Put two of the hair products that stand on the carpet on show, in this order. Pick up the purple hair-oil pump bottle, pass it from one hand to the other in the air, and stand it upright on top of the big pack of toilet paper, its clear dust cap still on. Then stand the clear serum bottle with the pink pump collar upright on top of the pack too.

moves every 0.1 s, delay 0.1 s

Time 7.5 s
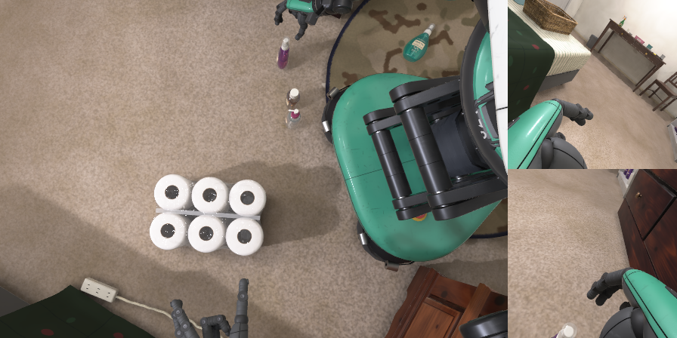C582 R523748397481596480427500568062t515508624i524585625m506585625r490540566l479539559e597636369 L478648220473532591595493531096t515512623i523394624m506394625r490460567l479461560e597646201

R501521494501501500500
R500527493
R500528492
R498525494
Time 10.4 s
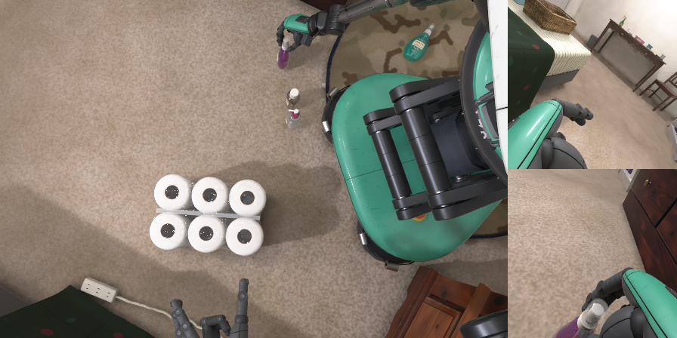C582 R523764393481596481428499569017t514530624i523562625m506561625r491540559l479540553e582645364 L478648220473532591595493531096t515511623i523397625m506395625r490460567l479461560e597646201

R500474500 L501499500t500492501i501507501m500511500
R501459500t503517495i499490497r499501499l500501499 Lt500494500i501505500m500505500
R500449499 Lt500497500i500502500l500500499
R498444495499499501500 Lt500489501i500505500m500504500r500499498l500500498
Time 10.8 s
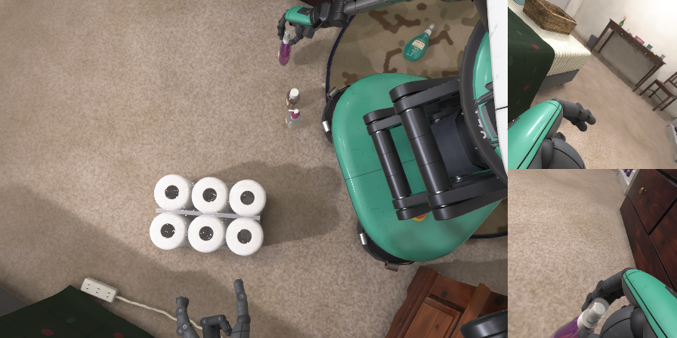C582 R523749393481596481428500569017t515530624i524562625m506561625r490541557l479541552e598638363 L478648220473532591595493531081t515501624i524406626m506405625r490460567l479461560e597646201

R495446487499498501500r500501499l500501499 Lt500498500i499500500m500501500r500499499l500500499
R492450476498496501500 Lt500501500i500501500l500500501
R489458465498494501500 L500500500l500500501
R486468457497493502500r500502499e514491491
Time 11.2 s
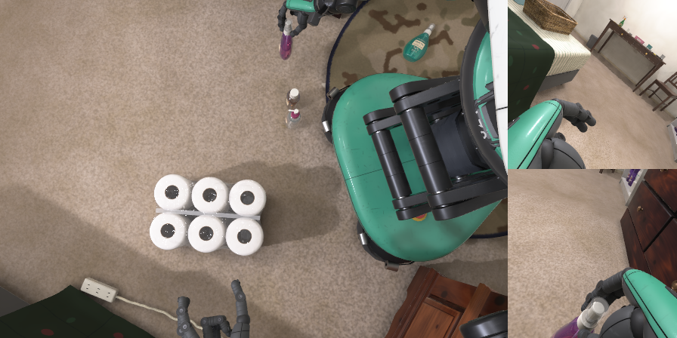C582 R520728383482596478424500565017t515530624i524562625m506561625r490542556l478542551e612630359 L478648220473532591595493531077t515499625i524407626m506406625r490459566l479461560e597646201

R485478451497493502500e508496490
R484484448496492502500e504501488
R484487447496492501500e501503488
R484488447497491501500e499503494
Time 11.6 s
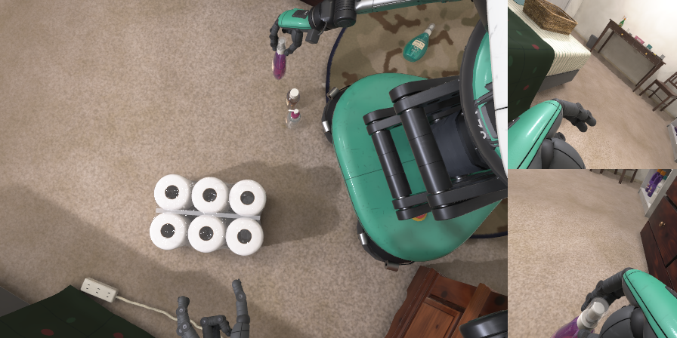C582 R515721364482595473418501558017t515530624i524562625m506561625r490543556l478542551e614630355 L478648220473532591595493531078t515500625i524407626m506406625r490459566l478461560e597647201

R483487447497491502500e497503500
R484487447496492502500e494504506
R484487447496492501500e491505511 L501503502499500500500
R484487448497492501500e487507515 L503509504497499500500
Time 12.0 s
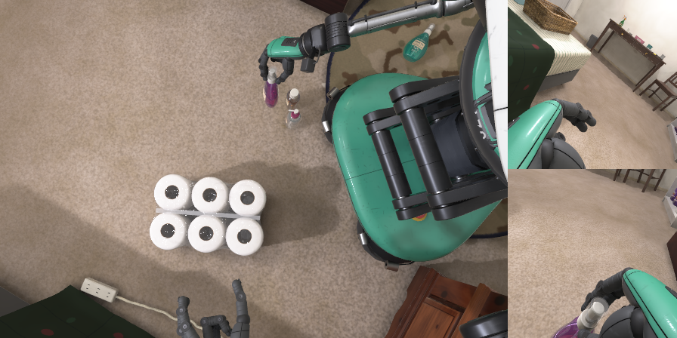C582 R508716341484593467412502547017t515530624i524562625m506561625r490543556l478542551e613632353 L478648220473532591595493531078t515500625i524407626m506406625r490459566l478461560e597647201

R484487448497491501500e482509517 L507519508495498500500
R484487447496491502500e478511517 L510530512492497500500
R484487447496492502500e473513518 L512538516490495500500
R485488448496492501500e469515513 L514544518488495499500
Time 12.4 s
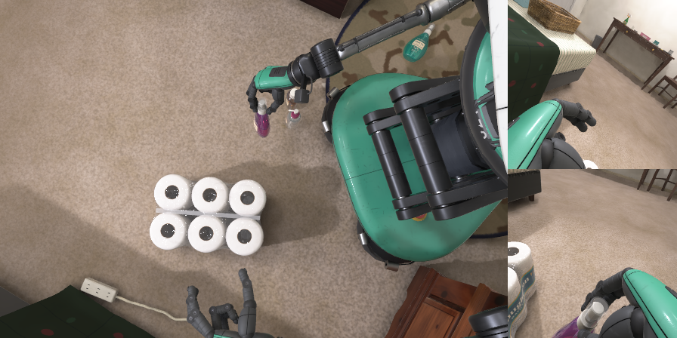C582 R501710315487591460406502535017t515530624i524562625m506561625r490543556l478542551e602637360 L482661224468542585593497536078t515500625i524407626m506406625r490459566l478461560e604648206

R484487448496492501500e468517506 L515544519488495499500
R484487448497492501500e468517499 L515545519487495500500
R484487448497491501500 L515546519487495500500
R484486447496491501500e467516489 L515545519487495500500
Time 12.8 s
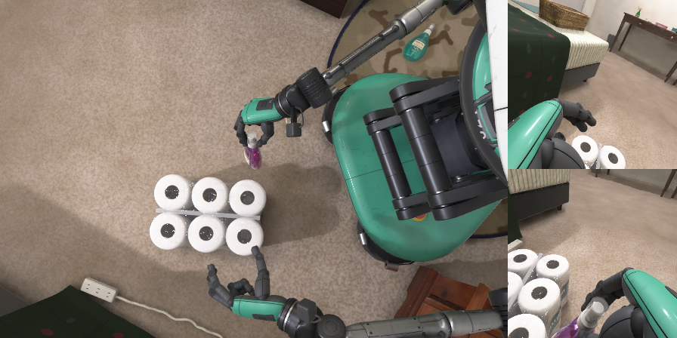C582 R494705292491589455403502523017t515530624i524562625m506561625r490543556l478542551e589644359 L488681232463557573590504543078t515500625i524407626m506406625r490459566l478461560e612649215

R485487448497492501500e464515489 L515545519488495499500
R485487450497493501500e464513486 L513542518489495499500e510500518
R486488455497493501500e464510489 L512537515490495499500e507499509
R489490462497494501500i498489496e469507490 L511531513491496500500e505500512
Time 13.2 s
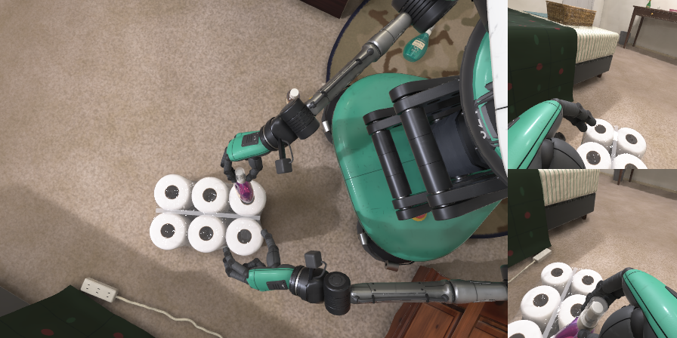C582 R488700271495587451401501512017t515530624i524562625m506561625r490543556l478542551e574650354 L493699239458568560587510549078t515500625i524407626m506406625r490459566l478461560e617649222

R491492472498495501500 L508523511493497500500
R494494480498497501500e484503492 L505516507496498500500
R496495488499498500500e488501498 L503509504497499500500
Re493500500
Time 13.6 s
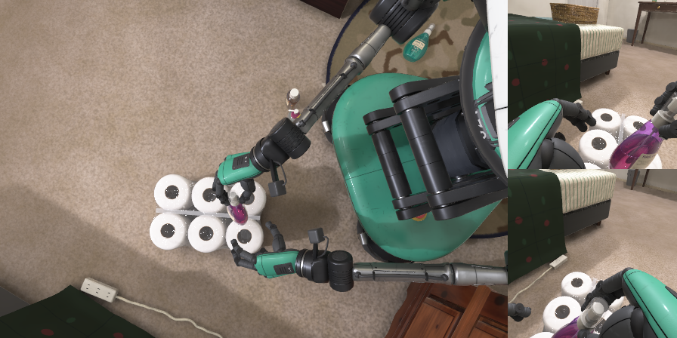C582 R485698261497586449400500506017t515529624i524561625m506561625r490543556l478542551e566652350 L495707242457572554585514550078t515500625i524407626m506406625r490459566l478461560e617649228

R500498499 L500500500
hold
hold
hold
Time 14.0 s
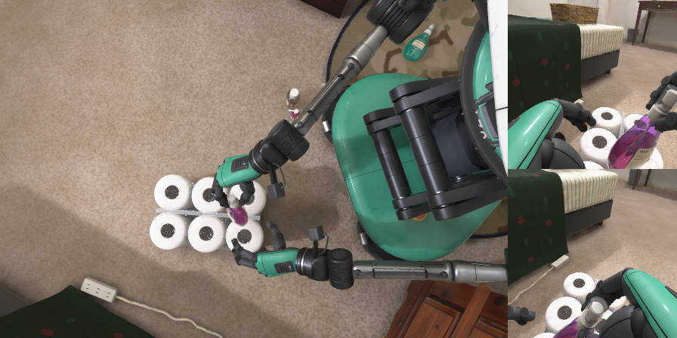C582 R485697261497586449400501506017t515529624i524561625m506561625r490543556l478542551e566652350 L495707242457573553585514550078t515500625i524407626m506406625r490459566l478461560e617649228

hold
hold
L500499499
hold
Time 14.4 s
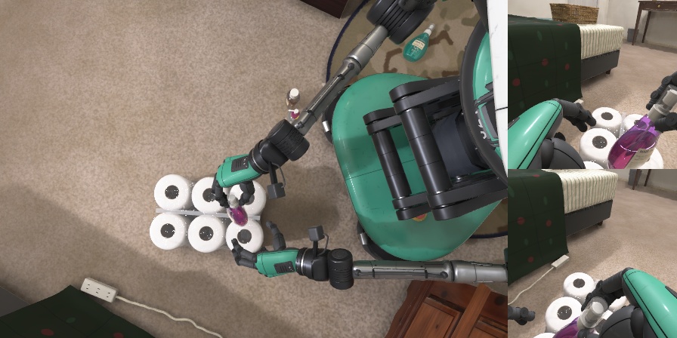C582 R485697261497586449400501506017t515529624i524561625m506561625r490543556l478542551e566652350 L495707242457573553585514550078t515500625i524407626m506406625r490459566l478461560e617649228

hold
hold
Le500500495
Le499499486
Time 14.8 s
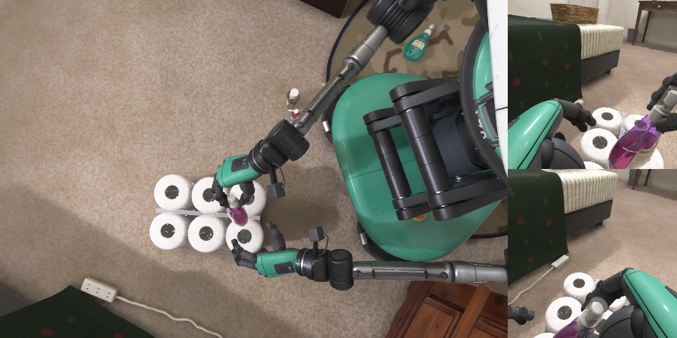C582 R485697261497586449400501506017t515529624i524561625m506561625r490543556l478542551e566652350 L495707242457573553585514550078t515500625i524407626m506406625r490459566l478461560e617649227

Le499499479
Le498498478
Le497498479
Le496497480
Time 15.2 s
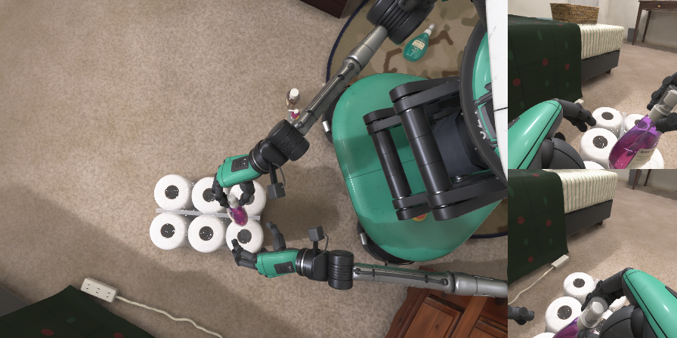C582 R485697261497586449400501506017t515529624i524561625m506561625r490543556l478542551e566652350 L495707242457573553585514550078t515500625i524407626m506406625r490459566l478461560e617648219

Le496497481
L500499500e495497482
Le495497482
L500499500
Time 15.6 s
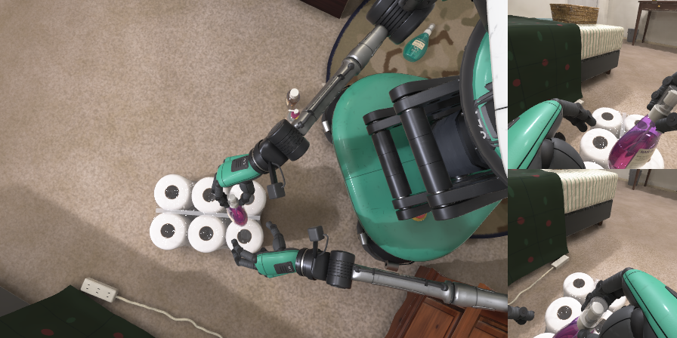C582 R485697261497586449400501506017t515529624i524561625m506561625r490543556l478542551e566652350 L495707242457573553585514550078t515500625i524407626m506406625r490459566l478461560e616648214

hold
hold
hold
hold
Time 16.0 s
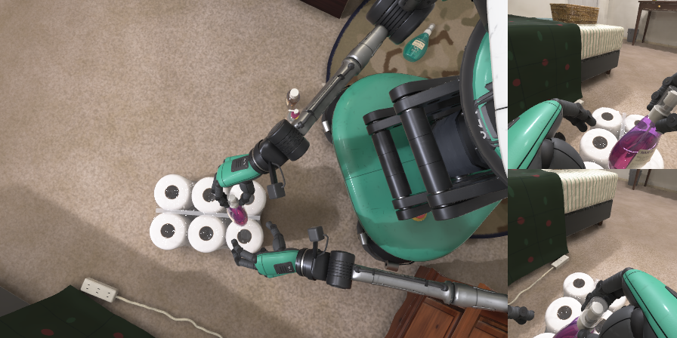C582 R485697261497586449400501506017t515529624i524561625m506561625r490543556l478542551e566652350 L495707242457573553585514550078t515500625i524407626m506406625r490459566l478461560e616648214

L496502505500501500500
L492504511500503499500
L486506517500505499500
L482509521500507498500
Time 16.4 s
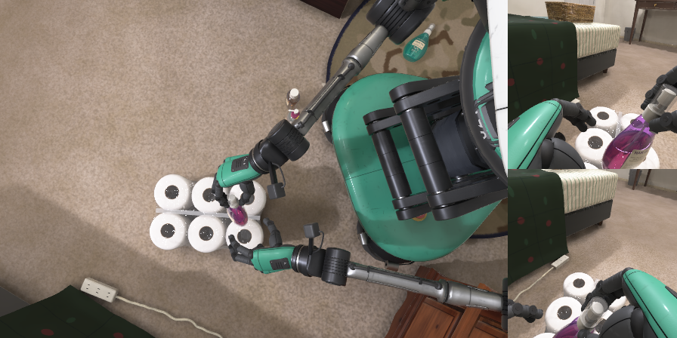C582 R485697261497586449400501506017t515529624i524561625m506561625r490543556l478542551e566652350 L493709245459573554587513548078t515500625i524407626m506406625r490459566l478461560e613648214

L483510522500506499500
L487510519500503499500
L492508514
L495506509
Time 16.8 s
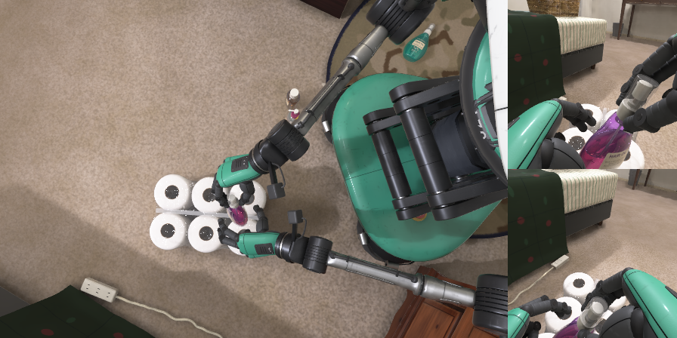C582 R485697261497586449400501506017t515529624i524561625m506561625r490543556l478542551e566652350 L486713254464574557590512542078t515500625i524407626m506406625r490459566l478461560e603651215

L498503505
hold
hold
Ri497488496m500492497 L499499500t500498500i500502500m500503500
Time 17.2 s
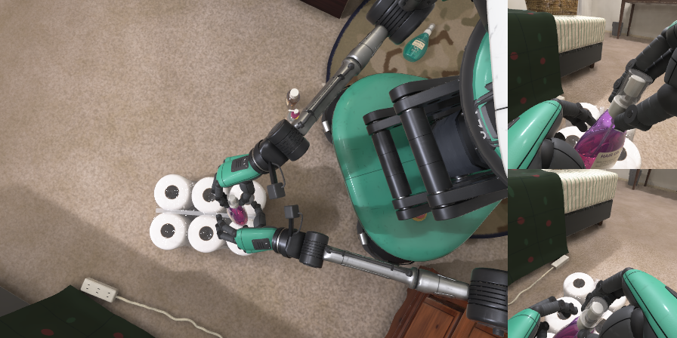C582 R485697261497586449400501506017t515529624i524561625m506561625r490543556l478542551e566652350 L485714255464574557590512542078t515500625i524407626m506406625r490459566l478461560e601651217

L499499499t500492500i500508500m500508500
Lt500489500i500511500m500512500
Lt500489500i500511500m501512500
Lt500490500i500511500m501512500
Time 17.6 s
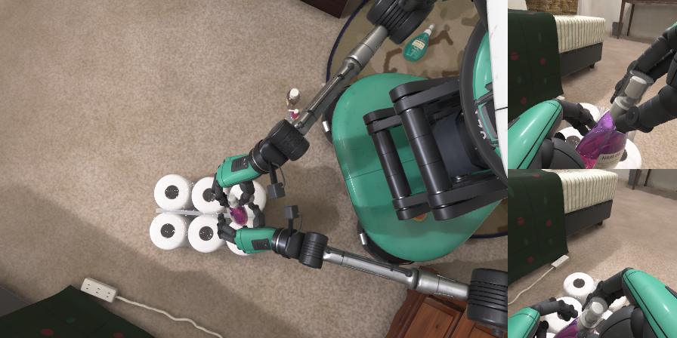C582 R485697261497586449400501506017t515529624i523562625m506561625r490543556l478542551e566652350 L485714255464574557590512542060t515491625i524416626m506416625r490459566l478461560e601651217

Lt500490500i500512500m500512500
Lt500491500i500511500m500510500
Lt500491500i500506500m500505500
Lt500496499i500502499m500502499
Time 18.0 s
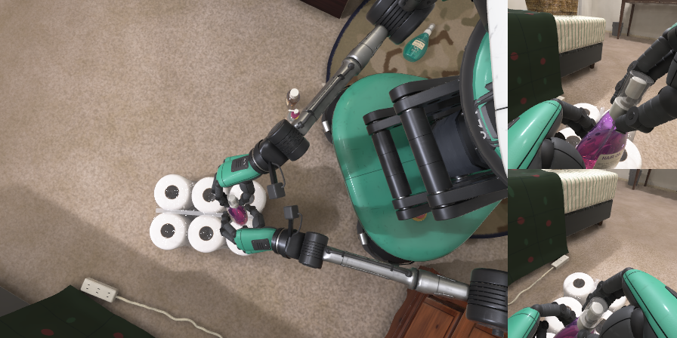C582 R485697261497586449400501506017t515529624i523562625m506561625r490543556l478542551e566652350 L485714255464574557590512542039t515483625i524428626m507428626r490459566l478461560e601651217

Lt501485497i499507498m499507497r500500498l501500498
Lt502475493i498512496m499512495r500500497
Lt502473493i498513497m500513496l501500497
Rt501513497i499491497m500495498 Lt502471492i498516497m500515496r500500497
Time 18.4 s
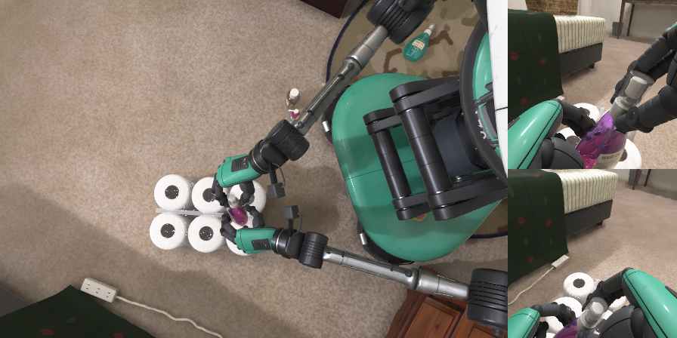C582 R485697261497586449400501506017t515529624i523562625m506561625r490543556l478542551e566652350 L485714255464574557590512542037t515481624i523429625m506429625r490460564l479461558e601651217

R500499500500499500500t500505499i500497499m500498499 Lr500500497l501500497
Rt500499500i500501500m500501500 Li499516496m499515495
Rt500499500m500502500 Lt502473493i499514496m499514495r500500497l500500498
Rt500498500i499502500m500502500 Lt502476494i499513497m500512496l500500498
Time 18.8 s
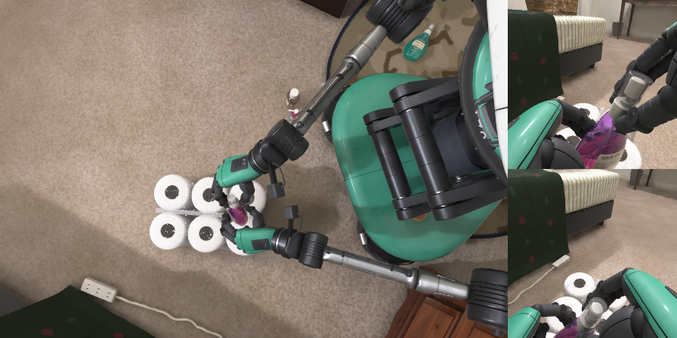C582 R485697261498586449400501505021t515527624i523563626m506562625r490543556l478542551e565652351 L485714255464574557590512542037t515481625i524429626m506429625r490460560l479461554e601651217

Rt500498500i500502500m500503500 Lt502478495i499511497m500511496r500499497l500499498
R500499501t500495500i500507500m500507500r500499501l500499501 Lt502479495m500510496l500499498
R501493505t500490500i500512500m500512500r500499502 Lt502480496i499510498m500510497r500499498
R501485510500501500500t500486500i500516500m500516500r500498506l500499504 L500499500501501500500t502481496m500509497r500499498l500499499
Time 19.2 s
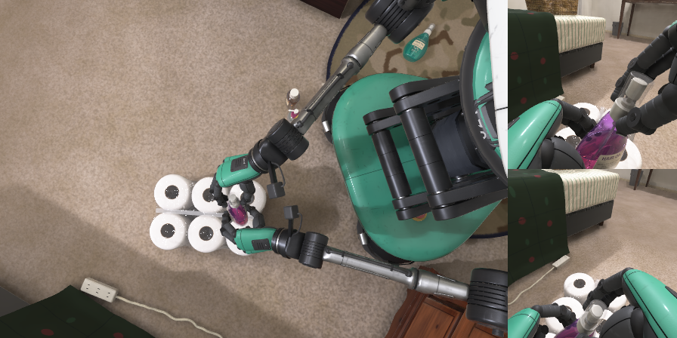C582 R485697261498586449400501505029t515523624i523568626m506567625r490543556l478541551e565652351 L485714255464574557590512542037t515482625i524430625m506429625r490459558l479460552e601651217

R502474518t500483500i500517500m500518500r500499504l500499504 L501499495503501501500t502480496
R503469527i501513500m500514500r500497504l501499506 L502500488505501501500r499499499l500499499
R503476539r500498504 L504501480508501501500r499498499
R504488548t501498500l501499504e507482546 L506503473510502501500
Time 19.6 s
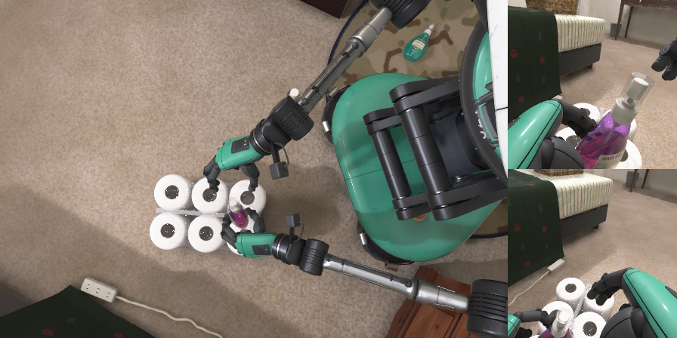C582 R486685273497586449400501506068t514505624i524588626m506588625r490539562l479539557e568648362 L486715251464569563591510541037t515482625i524429626m507429625r490458556l478459551e599649208

R508501551501498500500l500500502 L507507469512502501500
R512512549501496500500r500501501l500500501 L507511469512502500500
R517523544502493500500r500501501 L505516477508501500500
R520530539503492501500r500501501 L503519486504501500500
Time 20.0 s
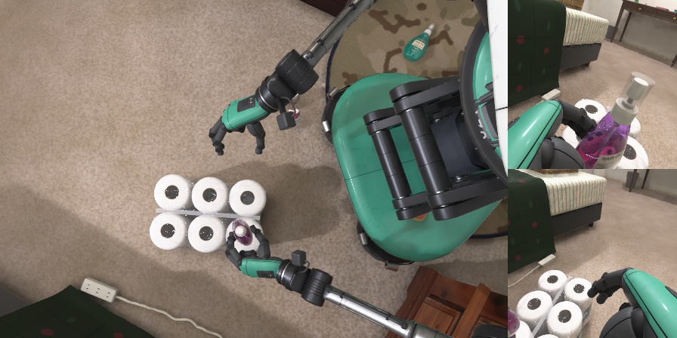C582 R490688292499586450400500502069t515505624i524588626m506588625r490539565l479539559e571640377 L489718240465559573592505540037t515482625i524429626m507429625r490457556l478459551e593643195

R522535535504491501500 L502516496502501500500
R523538531504490501500r500500501 L500510498
R524539530503490501500 L500505501
R525538530503490501500
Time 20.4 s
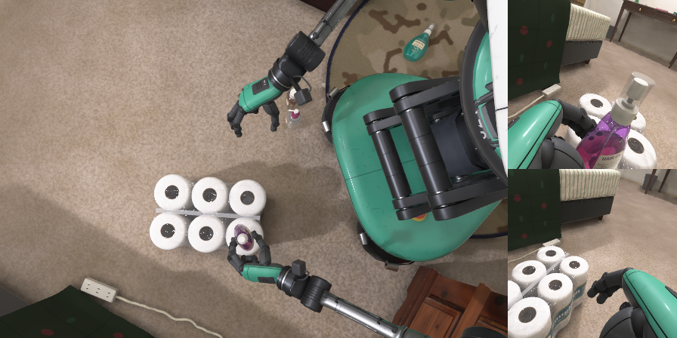C582 R501706308505589455401499487069t515505624i524588626m506588625r490540566l479539559e574628391 L489725238466557575592504539037t515482625i524429626m507429625r490457556l478459551e587642194

R525538530504490500500
R524538529504489500500
R523538529504490501500
R524538530504490501500
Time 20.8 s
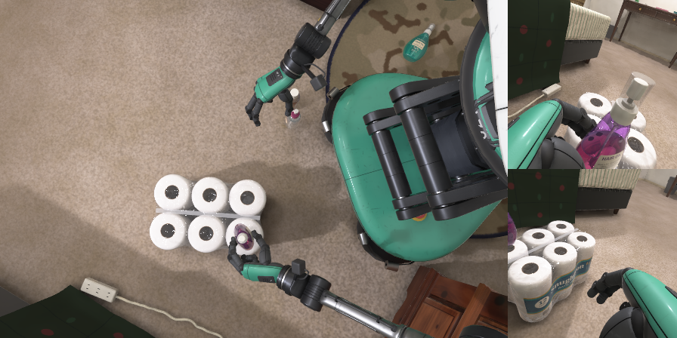C582 R510720320510591460404499473069t515505624i524588626m506588625r490540566l479539559e572624395 L489725239466557575592504539037t515482625i524429626m507429625r490457556l478459551e587642194

R524539529504490501500
R522539528503491501500
R522539526503493500500 Lt503481496i498510497
R520538524503494500500
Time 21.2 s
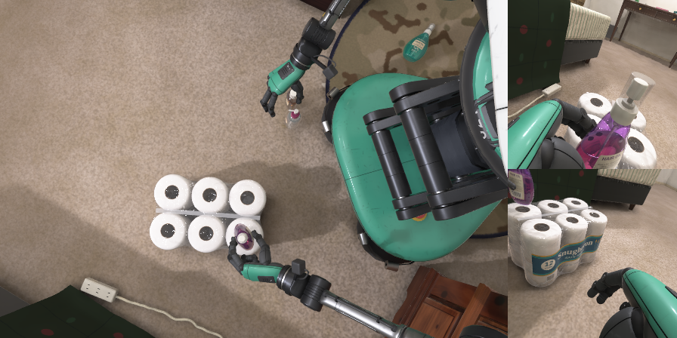C582 R521739334514593467409499459069t515505624i524588626m506589625r490540566l479539559e570626393 L489725239466557575592504539037t515482625i524430626m507429625r490457556l478459551e587642194

R516534519502496500500
R512528515501498500500 Lt503478495i499511498m499510497
R508521510 Lt503476494i499512497m499511496
R505514506
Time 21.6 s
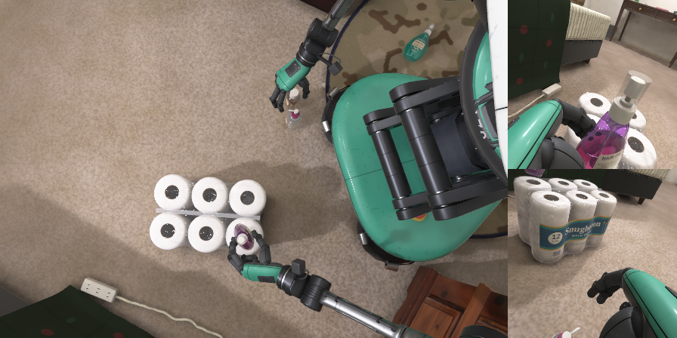C582 R527751340515594469411500455069t515505624i524588626m506588625r490540566l479539559e569631389 L489725239466557575592504539037t516482625i524429626m506429625r490457556l478459551e587642194

R502507503
Li498512497
hold
hold
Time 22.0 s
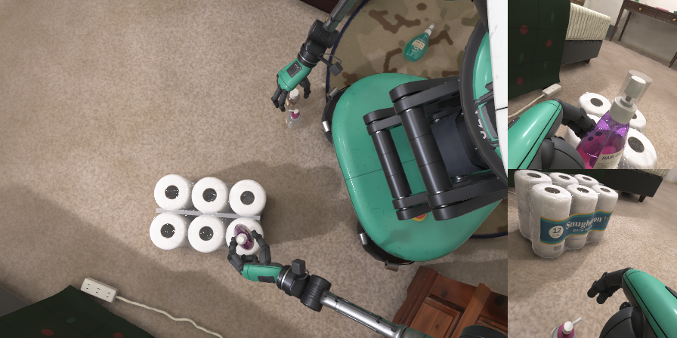C582 R527754341515594469411500455069t515505624i524588626m506588625r490540566l479539559e569633387 L489725238466557575592504539037t516481624i523429625m506429625r490457556l478459551e587642194

L500505500500500501500
L501509500500500502500
L501510500t502476494
L500507500
